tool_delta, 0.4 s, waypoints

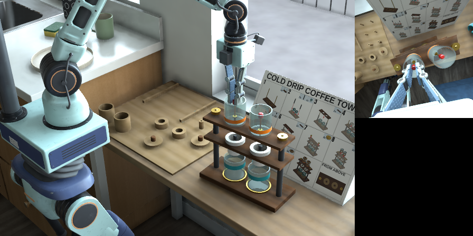R 134 832 1450, 0 100 0, 69 0 -72, 13. Base. Camera 1881, -2 53 85, 100 4 0

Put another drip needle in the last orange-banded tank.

R500500514500500501487 B500500500
